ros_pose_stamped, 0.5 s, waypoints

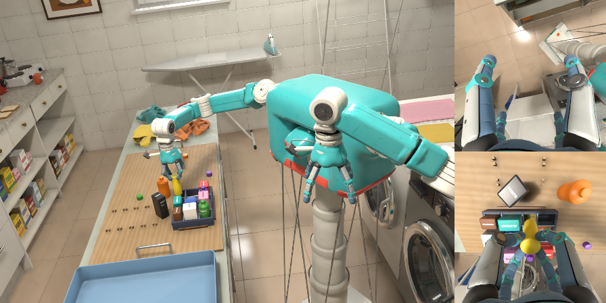R 440 -402 173, -1 0 -100, -97 -25 1, 26, tips 0 -19 123, 20 0 123, 0 20 123, -20 0 122. L 327 321 422, 0 0 -100, 0 -100 0, 126, tips 0 73 123, 73 0 123, 0 -73 123, -73 0 123. Base. Camera 935 913 996, -44 -76 -47, -83 55 -12
right_pose: {position: {x: 0.4398, y: -0.4019, z: 0.1733}, orientation: {x: 0.791, y: -0.611, z: -0.003, w: 0.004}}
right_gripper: {position: 0.0262}
right_thumb: {thumb_x: 0.0000, thumb_y: -0.0193, thumb_z: 0.1233}
right_index: {index_x: 0.0199, index_y: 0.0000, index_z: 0.1230}
right_middle: {middle_x: 0.0000, middle_y: 0.0202, middle_z: 0.1233}
right_ring: {ring_x: -0.0200, ring_y: 0.0000, ring_z: 0.1224}
left_pose: {position: {x: 0.3275, y: 0.3210, z: 0.4223}, orientation: {x: 1.000, y: 0.000, z: -0.001, w: 0.000}}
left_gripper: {position: 0.1261}
left_thumb: {thumb_x: 0.0000, thumb_y: 0.0727, thumb_z: 0.1231}
left_index: {index_x: 0.0728, index_y: 0.0000, index_z: 0.1231}
left_middle: {middle_x: 0.0000, middle_y: -0.0728, middle_z: 0.1231}
left_ring: {ring_x: -0.0728, ring_y: 0.0000, ring_z: 0.1231}
base: {forward: 0.0000, left: 0.0000, turn_left: 0.000}

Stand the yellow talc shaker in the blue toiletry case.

right_pose: {position: {x: 0.4398, y: -0.4019, z: 0.1433}, orientation: {x: 0.791, y: -0.612, z: -0.002, w: 0.004}}
right_gripper: {position: 0.0113}
right_thumb: {thumb_x: 0.0000, thumb_y: -0.0092, thumb_z: 0.1182}
right_index: {index_x: 0.0054, index_y: 0.0000, index_z: 0.1172}
right_middle: {middle_x: 0.0010, middle_y: 0.0052, middle_z: 0.1163}
right_ring: {ring_x: -0.0074, ring_y: 0.0000, ring_z: 0.1171}
left_pose: {position: {x: 0.3267, y: 0.3219, z: 0.4218}, orientation: {x: 1.000, y: 0.000, z: -0.001, w: 0.000}}
base: {forward: 0.0002, left: -0.0001, turn_left: 0.001}
